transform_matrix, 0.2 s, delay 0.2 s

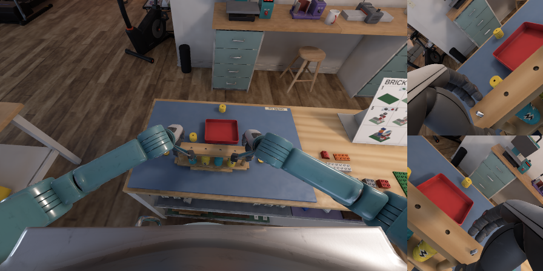R 398 -161 150, 0 0 -100, 100 -9 0, 46, tips 15 16 124, 24 77 125, 6 77 125. L 419 94 151, 0 0 -100, -100 8 0, 45, tips 15 -16 125, 24 -76 125, 6 -76 125. Base. Head 0 56. Camera 100 0 693, 56 0 -83, 0 -100 0
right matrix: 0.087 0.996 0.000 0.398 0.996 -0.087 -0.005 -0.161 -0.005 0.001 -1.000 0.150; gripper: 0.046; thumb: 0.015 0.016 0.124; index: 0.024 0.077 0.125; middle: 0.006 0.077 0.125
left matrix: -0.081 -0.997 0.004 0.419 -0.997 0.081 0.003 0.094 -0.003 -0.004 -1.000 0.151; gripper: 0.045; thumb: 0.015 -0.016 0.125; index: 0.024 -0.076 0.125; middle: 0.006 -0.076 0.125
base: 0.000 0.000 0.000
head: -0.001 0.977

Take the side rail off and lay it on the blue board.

right matrix: 0.082 0.997 -0.001 0.398 0.997 -0.082 -0.005 -0.161 -0.005 -0.001 -1.000 0.143; gripper: 0.028; thumb: 0.016 0.024 0.123; index: 0.023 0.071 0.124; middle: 0.007 0.071 0.124
left matrix: -0.084 -0.996 0.004 0.419 -0.996 0.084 0.002 0.094 -0.002 -0.004 -1.000 0.144; gripper: 0.028; thumb: 0.016 -0.023 0.124; index: 0.023 -0.070 0.125; middle: 0.007 -0.071 0.124
head: -0.003 0.977
